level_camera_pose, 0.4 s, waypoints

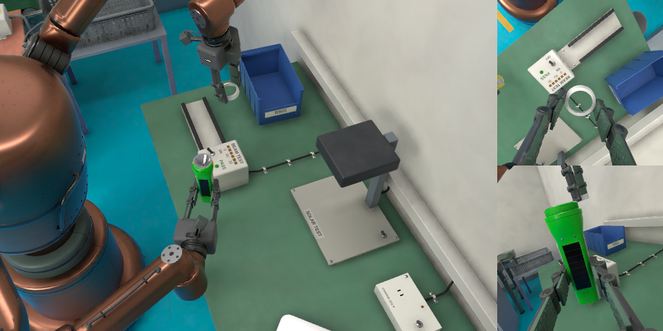R -139 1037 732, 9 9 99, 100 0 -9, 35. L -77 894 948, 9 99 13, 52 -15 84, 51. Camera 1950, -2 79 61, 100 3 0
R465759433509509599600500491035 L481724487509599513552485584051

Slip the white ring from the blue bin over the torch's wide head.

R465759433510508599600500490000 L473718460505598517492483598042
